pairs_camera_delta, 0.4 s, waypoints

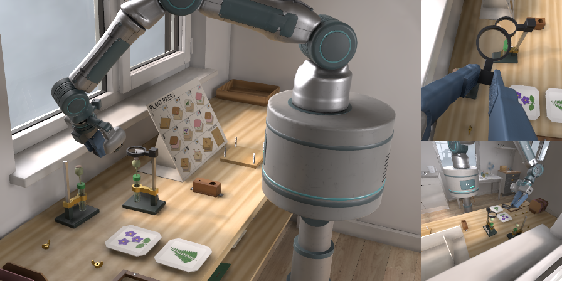R -316 29 1561, 14 56 82, 82 39 -41, 21. Camera 882, 3 -92 -38

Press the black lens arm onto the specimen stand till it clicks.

position x=-89 y=-5 z=+2 rotation rx=-13.0 ry=-1.5 rz=-4.2 grip=-21
